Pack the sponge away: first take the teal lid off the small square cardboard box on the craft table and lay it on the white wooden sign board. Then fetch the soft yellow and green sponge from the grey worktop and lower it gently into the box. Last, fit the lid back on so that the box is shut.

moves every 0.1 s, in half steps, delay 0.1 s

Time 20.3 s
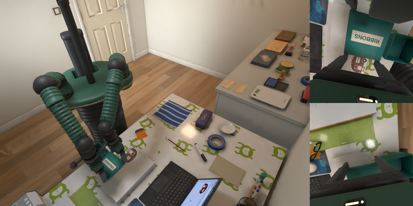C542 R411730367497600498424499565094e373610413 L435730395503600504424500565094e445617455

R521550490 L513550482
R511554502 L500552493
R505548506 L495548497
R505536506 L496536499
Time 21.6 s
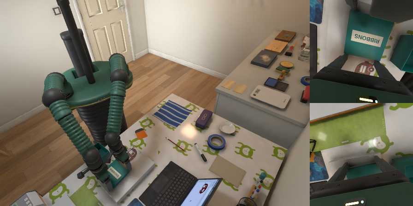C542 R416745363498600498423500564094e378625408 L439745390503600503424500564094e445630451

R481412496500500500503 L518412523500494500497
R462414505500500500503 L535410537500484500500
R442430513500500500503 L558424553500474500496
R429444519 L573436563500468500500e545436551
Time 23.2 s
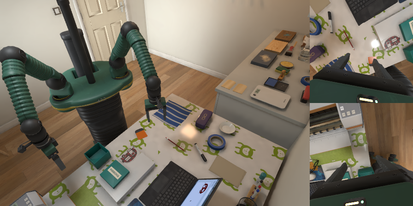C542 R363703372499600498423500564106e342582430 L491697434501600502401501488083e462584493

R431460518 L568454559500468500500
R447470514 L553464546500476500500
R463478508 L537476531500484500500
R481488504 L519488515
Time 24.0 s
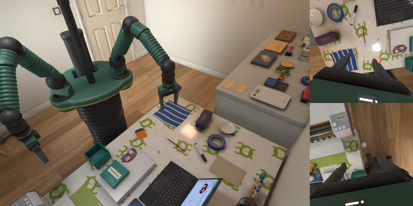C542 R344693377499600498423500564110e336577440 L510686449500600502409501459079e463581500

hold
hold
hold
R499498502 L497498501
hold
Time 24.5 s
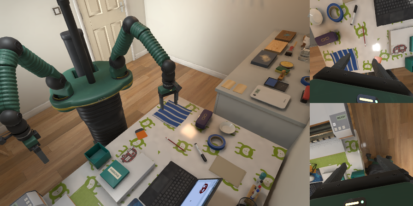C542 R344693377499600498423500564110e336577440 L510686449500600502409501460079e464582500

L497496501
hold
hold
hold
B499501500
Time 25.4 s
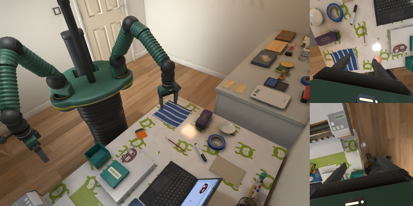C542 R344694379499600498424500565110e336577442 L510685450500600502408501460079e464581502

B483519491
B480523490
B477527488
B473530486
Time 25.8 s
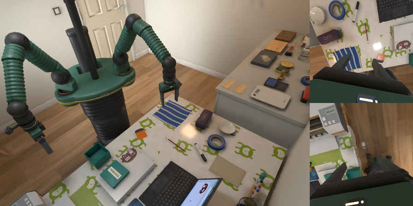C542 R344693392499600498426500567110e338577454 L512685458500600502407501463079e467582510

B470533485
B468536484
B466539482
B463542481
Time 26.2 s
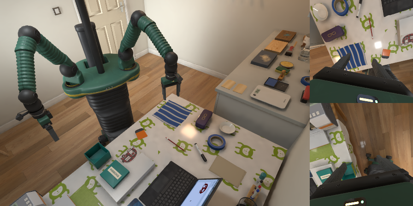C542 R344693414499600498429500570110e341577474 L516685471501600502405501467079e473582524

B461545480
B460547479
B458549478
B456551477
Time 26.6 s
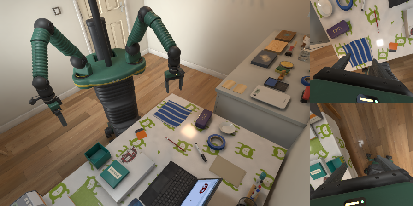C542 R347693441498600498434500575110e347577501 L521685488501600502404501474079e482582543

B455552477
R501496503 B454553476
B453554475
B452555475
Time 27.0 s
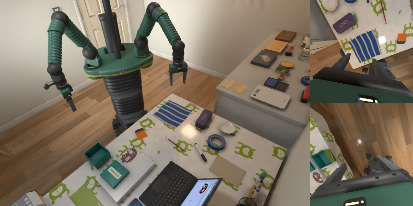C542 R351693469498600498439500579110e357577532 L528685504501600502402501480079e494582564

B452555476
B453555476
B453555475
B453555475
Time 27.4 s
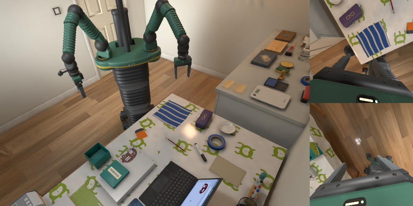C542 R360693506498600498446501584110e369577564 L539685526501600502401501488079e508582586

B454554476
B455552477
B456551477
B457549478
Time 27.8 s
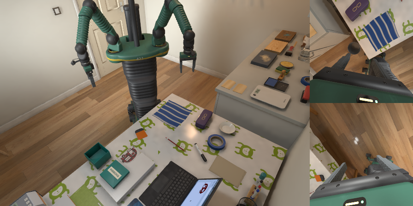C542 R370693537498600498452500588110e383577595 L551686543501600502400501496079e524582605

B459547479
B461545479
B463543480
B466540482
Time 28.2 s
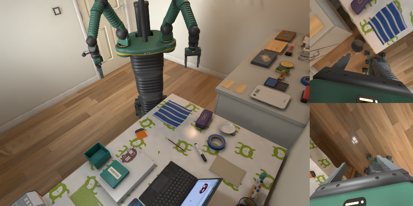C542 R380693563498600498458500591110e398577621 L561685558501600502400501502079e539582622

B468537484
B470533485
B473530486
B477527488
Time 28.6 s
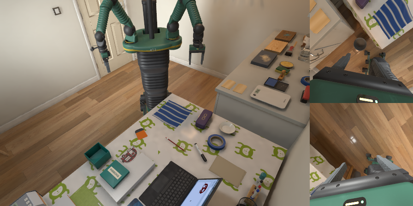C542 R390693583498600499462500593110e410577640 L570686569501600502400501507079e552582634

B480524489
B482520491
B485516493
B489512495
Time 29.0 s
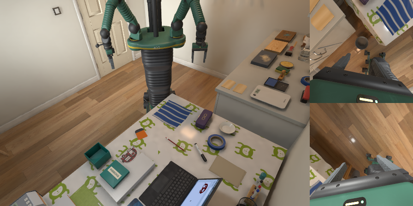C542 R397693595497600499465500594110e419577653 L576686575501600502401501510079e560582642

B493508496
B496504498
B499503499
B500508499
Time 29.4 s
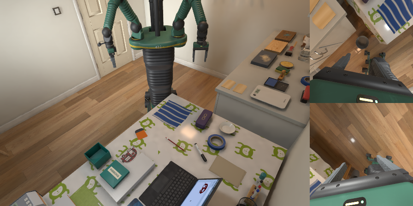C542 R399693599497600499466500594110e422577657 L578686577501600502401501511079e563582645

B499517497
B498527495
B497536494
R517490504501500503500 B496544493
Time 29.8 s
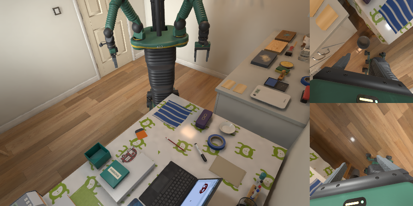C542 R404694600499600499467501595110e429577658 L583685577502600502401502513079e570582645

B496550492
B495555491
B495560490
B495564490
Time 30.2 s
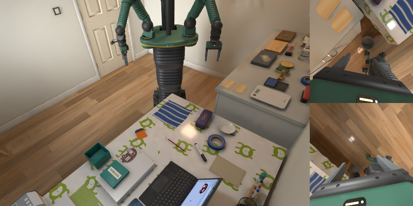C542 R427693605497600499470500595110e451577662 L605686577501600502401501515079e591582645

B495566489
B495567489
B495567489
B494566489
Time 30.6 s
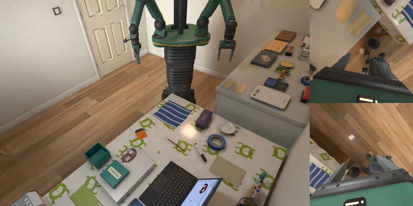C542 R449693609497600499473500596110e478577666 L627686576501600502402501518079e618582644

B495563490
B495559490
B496554491
B496548492
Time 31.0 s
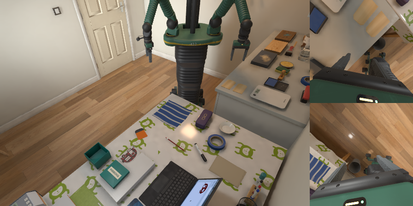C542 R475693613497600500476500597110e505577668 L652686574501600502402501521079e644582642

B497541493
B497533495
B498525496
B498516497
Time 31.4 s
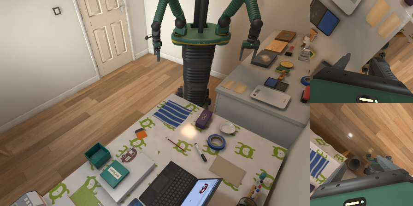C542 R493693615497600500478500598110e523577670 L668686572501600502403501523079e661581641

hold
hold
hold
hold
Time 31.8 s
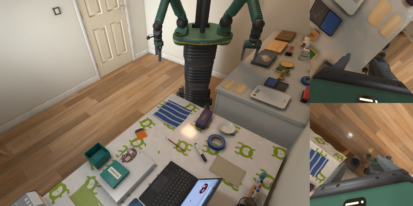C542 R496693615497600500478500598110e526577670 L671686572501600502403501524079e665581641

hold
hold
hold
hold
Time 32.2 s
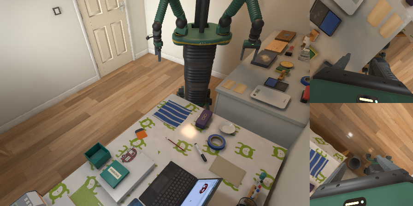C542 R495693615497600500478500598110e527577670 L670686572501600501403501524079e665582640

hold
hold
L518498503500494500500
L542500502500486500500
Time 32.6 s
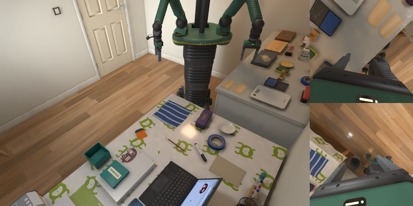C542 R495693615497600500478500598110e527577670 L671686572501600502403501523079e665582640

L568504503500478500500
L590506504499472502500
L603506503497468501500
L607506503498466499500
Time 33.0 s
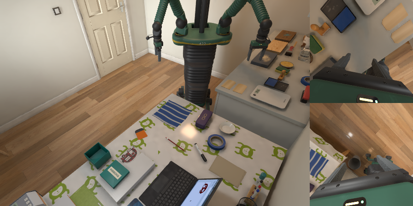C542 R495693615497600500478500598110e527577670 L686687572501600501400500506079e669583639

L607506503498464499500
L607506503500464500500
L605508502500466500500
L605510502498466499500
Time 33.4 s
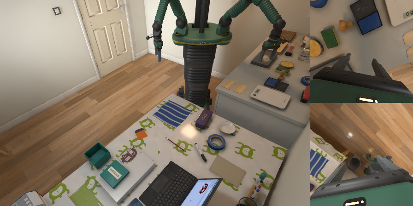C542 R495693615497600500478500598110e527577670 L709689572500600502402500480079e678588637

L604516504498466499500
L603522503498466499500
L600530503498468499500
L593534503498470499500
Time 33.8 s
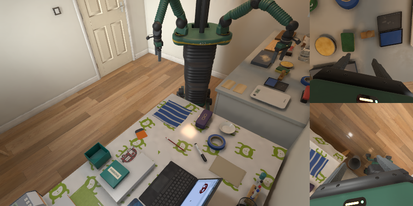C542 R495693615497600500478500598110e527577670 L731693572499600501410500456079e688598632

L577530502497476498500
L555524501497482498500
L533516501498488499500
L518508503
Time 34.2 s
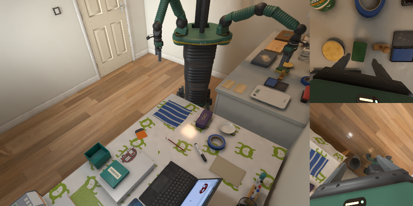C542 R496693615497600500478500598110e527577670 L745699572499600500418500443079e697610629

L509502501498498499500
L504498501498498499500
hold
hold
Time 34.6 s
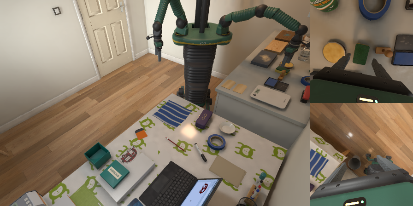C542 R495693615497600500478500598110e527577670 L749701572500600500420500440079e698613629

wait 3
L496494502
hold
hold
L498496503
hold
L498498503
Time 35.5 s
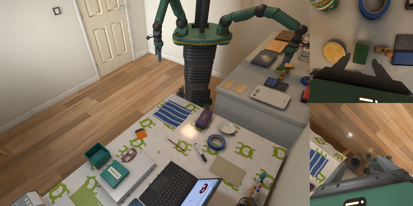C542 R495693615497600500478500598110e527577670 L748701572500600500420500440079e698613629

L501516503
L502536504500498500497
L502550504
L501552503500500500496
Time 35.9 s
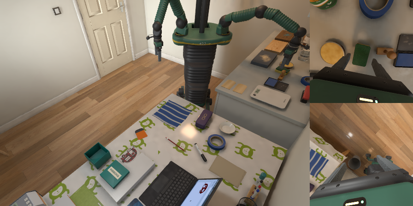C542 R495693615497600500478500598110e527577670 L749707572500600500421500439076e699615628

L501546503
L499534502
L498518503
hold
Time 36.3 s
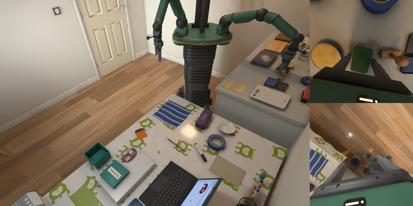C542 R495693615497600500478500598110e527577670 L749716572499600500420500439074e700620627

hold
L499496502498500499473
hold
hold
